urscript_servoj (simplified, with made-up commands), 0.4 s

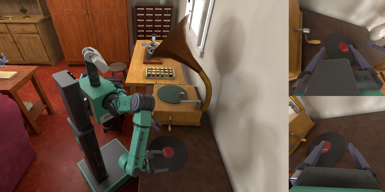R joints -9 133 -116 111 -90 -88 52, 118 -532 840, 82 -30 -49, -50 -80 -34, 80. L joints 55 -8 -96 104 15 -49 82, 268 -346 844, 19 -86 -48, -75 -44 50, 80. Torso joints 615. Camera -272 -815 1657, 52 59 -62, 75 -67 0
right: servoj([-0.1583, 2.3186, -2.0222, 1.9305, -1.5777, -1.5329, 0.9018])
right: rq_move(1)
left: servoj([0.9621, -0.1413, -1.6801, 1.8194, 0.2627, -0.8546, 1.4382])
left: rq_move(1)
set_torso([0.615])

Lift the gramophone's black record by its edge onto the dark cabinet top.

right: servoj([-0.1577, 2.3393, -2.1104, 1.9281, -1.6190, -1.6170, 0.9208])
left: servoj([1.0083, -0.0787, -1.6592, 1.9502, 0.2951, -0.9178, 1.4570])
